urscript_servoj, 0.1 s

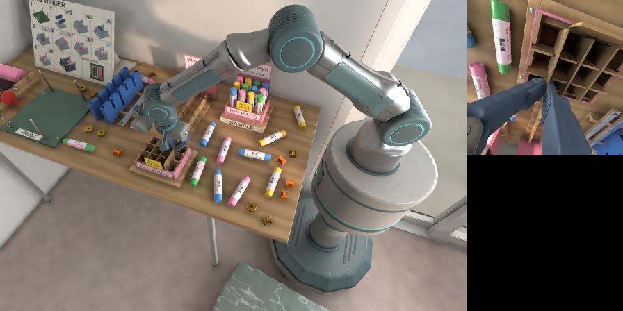R joints -19 50 76 -12 57 117, 666 177 64, 2 -18 -98, 100 0 2, 2. Torso joints 124. Base. Camera 293 681 827, 18 -56 -80, -94 -34 2
servoj([-0.3394, 0.8793, 1.3198, -0.2165, 0.9878, 2.0378])
rq_move(250)
set_torso([0.124])
set_base([0.000, 0.000, 0.0000])

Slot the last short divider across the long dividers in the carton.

servoj([-0.3391, 0.8864, 1.3223, -0.2176, 0.9777, 2.0400])
rq_move(255)
